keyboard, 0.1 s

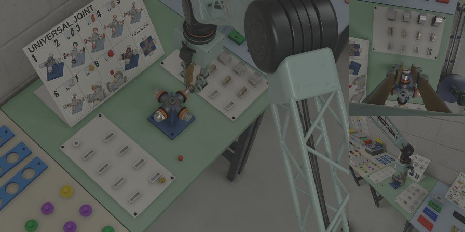R 101 1250 873, 0 100 0, 73 0 -68, 31. Base. Camera 1359, 3 86 51, 100 -3 0

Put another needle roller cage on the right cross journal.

> a2 s2 x9
